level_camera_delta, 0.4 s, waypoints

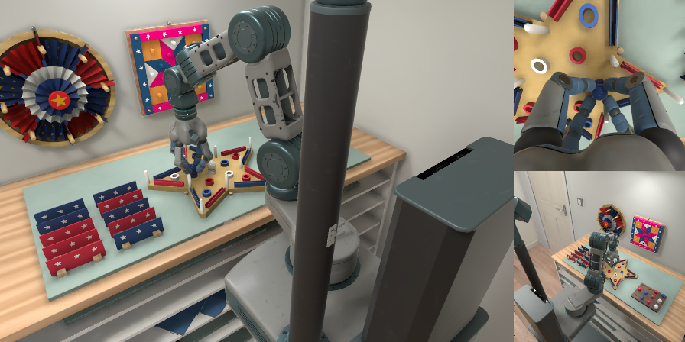R -194 566 897, 0 100 0, -91 0 42, 24, tips 0 -21 156, 22 0 157, 0 22 157, -21 0 157. Base. Camera 630, -1 55 84, 100 1 0

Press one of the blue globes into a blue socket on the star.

R523465510500498500534t500483501i518500500m500518500r482500501 B500500500
